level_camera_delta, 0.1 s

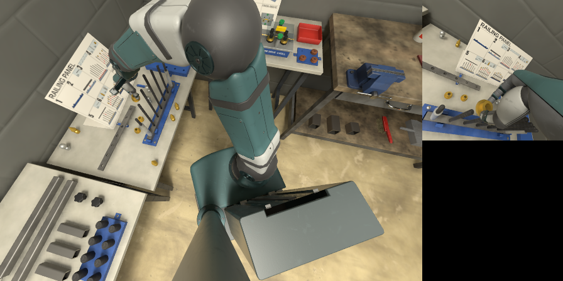R -324 531 412, 8 100 -6, -81 10 58, 10, tips 16 28 124, 15 61 125, 7 45 63. Base. Camera 814, 0 93 36, 100 0 0

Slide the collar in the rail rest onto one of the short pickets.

R501509488500492495490t500511498i502490497m500500500
